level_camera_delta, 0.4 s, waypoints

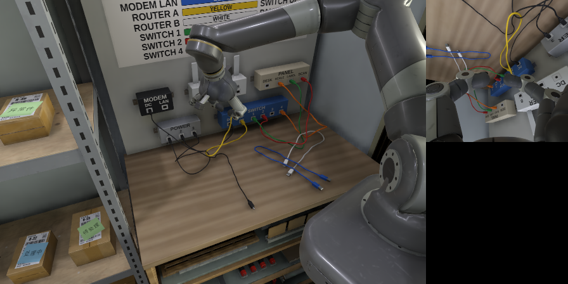R 26 437 764, 19 91 37, -76 -11 64, 21, tips 0 -24 157, 30 125 157, 0 21 160, -30 125 156. Base. Camera 711, -2 59 81, 100 4 0

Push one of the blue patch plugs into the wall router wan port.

R610511485493553507500t500500500i500500500m500500500r500500500 B500500500
